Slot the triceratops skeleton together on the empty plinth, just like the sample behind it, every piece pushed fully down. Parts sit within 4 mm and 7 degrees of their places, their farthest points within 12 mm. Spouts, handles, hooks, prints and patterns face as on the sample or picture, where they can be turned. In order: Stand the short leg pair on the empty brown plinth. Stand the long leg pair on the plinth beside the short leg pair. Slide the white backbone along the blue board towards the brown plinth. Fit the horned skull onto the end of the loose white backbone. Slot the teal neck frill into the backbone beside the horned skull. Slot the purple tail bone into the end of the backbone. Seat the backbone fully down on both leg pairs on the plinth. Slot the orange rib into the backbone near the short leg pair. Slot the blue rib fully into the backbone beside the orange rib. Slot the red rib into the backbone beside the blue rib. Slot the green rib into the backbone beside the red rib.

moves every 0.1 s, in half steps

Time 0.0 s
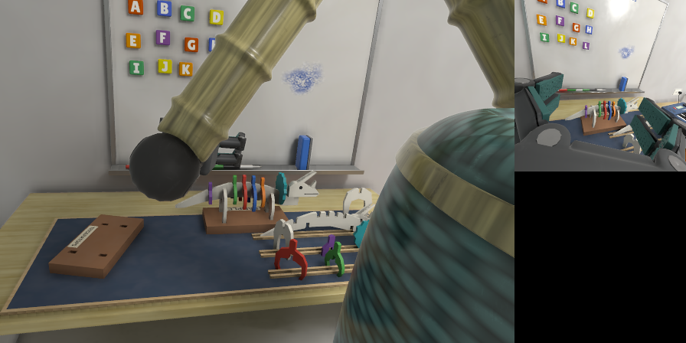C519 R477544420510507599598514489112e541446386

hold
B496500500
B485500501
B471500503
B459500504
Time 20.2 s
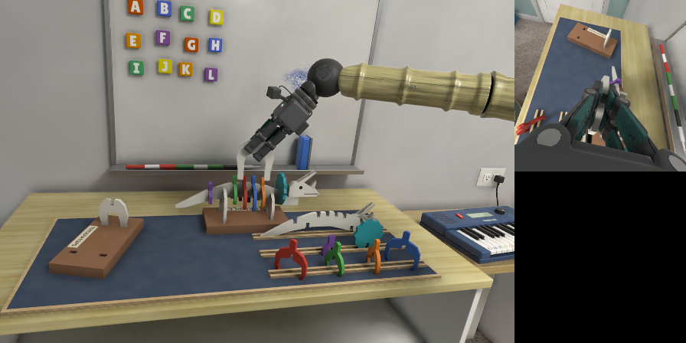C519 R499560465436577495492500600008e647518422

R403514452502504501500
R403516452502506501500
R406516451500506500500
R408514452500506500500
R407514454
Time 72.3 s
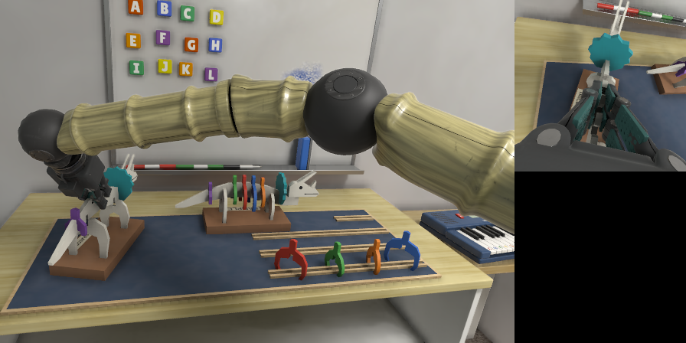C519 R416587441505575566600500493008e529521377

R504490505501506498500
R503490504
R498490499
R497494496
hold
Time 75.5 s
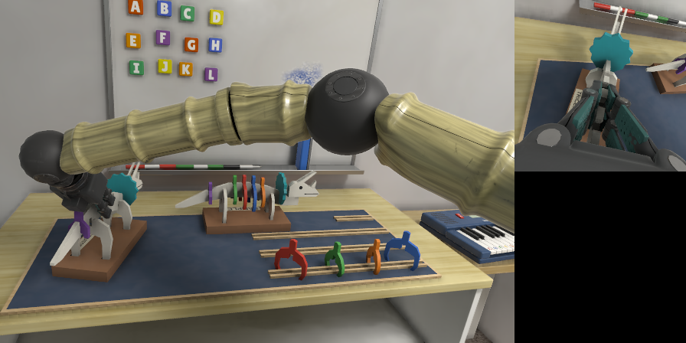C519 R418592440506570571600500492008e529521377

hold
R501502498
hold
R504504502
R503512506
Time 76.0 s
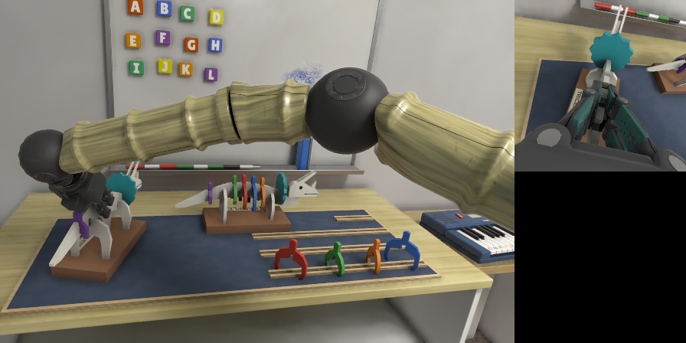C519 R418592439505570571600500492008e529521377

R503522511496500498500
R503530511
R502536508
hold
R502530508
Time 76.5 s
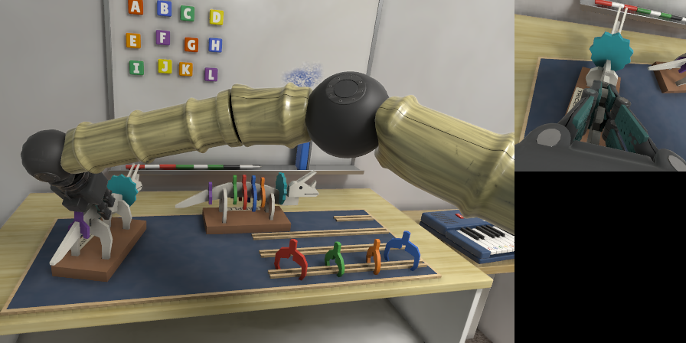C519 R418593440505571570600500492008e529522378

R502514508
R502500508
R502496508
R502496505
hold
hold
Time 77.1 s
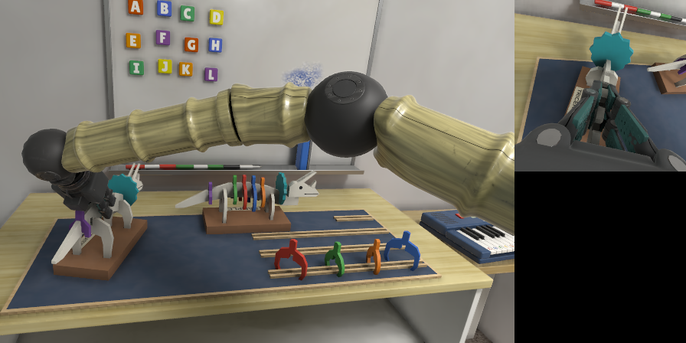C519 R419592441506572570600499492008e529522378

R499498493
R500500488
R500500488
hold
R498500495
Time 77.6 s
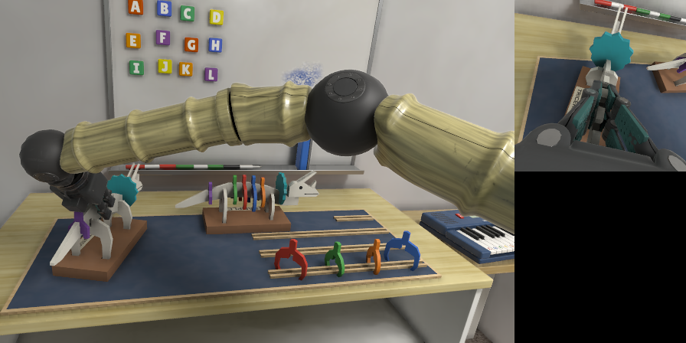C519 R419592440506571570600499492008e529521378

hold
hold
R500500496500500500514
hold
hold
R500502500
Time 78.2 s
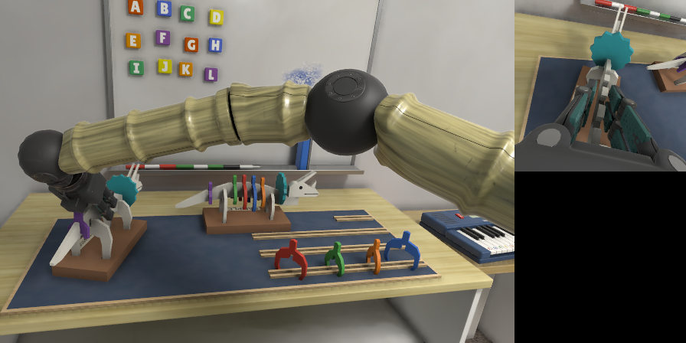C519 R418592439506571570600499492022e529521377

hold
R502500501
R502498501497500501500
R501498498490500501500
R499498493483500502500
